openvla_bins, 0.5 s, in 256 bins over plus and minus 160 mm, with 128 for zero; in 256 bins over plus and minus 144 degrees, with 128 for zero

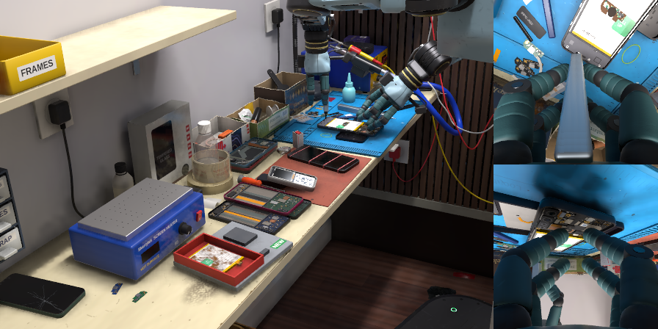R 309 -116 1647, -67 65 36, -8 42 -90, 14, tips 19 -15 131, 19 15 131, -19 15 131, -19 -14 131. L 189 -174 1712, 6 89 45, -4 45 -89, 7, tips 19 12 131, 19 -11 131, -19 -5 130, -19 6 130. Base. Camera 645, -5 -91 -42

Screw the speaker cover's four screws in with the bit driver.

128 128 128 128 128 128 40 128 128 128 128 128 128 128 128 128 128 128 128 130 126 116 126 99 114 0 128 128 128 128 128 128 128 128 128 128 128 128 128 128 128
